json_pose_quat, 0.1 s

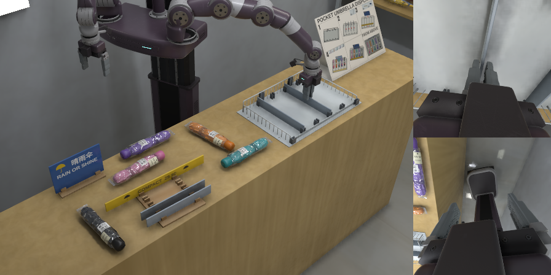R 346 -38 1209, 0 0 -100, 0 -100 0, 94. L -169 675 998, -1 0 -100, 93 -37 -1, 13. Base. Camera 1660 1176 2277, -68 -37 -63, -48 88 -1
{"right": {"position": [0.346, -0.038, 1.209], "rotation": [0.001, 1.000, 0.000, 0.000], "gripper": 0.094}, "left": {"position": [-0.169, 0.675, 0.998], "rotation": [0.003, -0.827, -0.562, 0.007], "gripper": 0.013}, "base": [0.000, 0.000, 0.000]}

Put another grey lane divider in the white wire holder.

{"right": {"rotation": [0.001, 1.000, 0.000, -0.001]}, "left": {"position": [-0.157, 0.673, 1.037], "rotation": [0.002, -0.838, -0.546, 0.007]}}
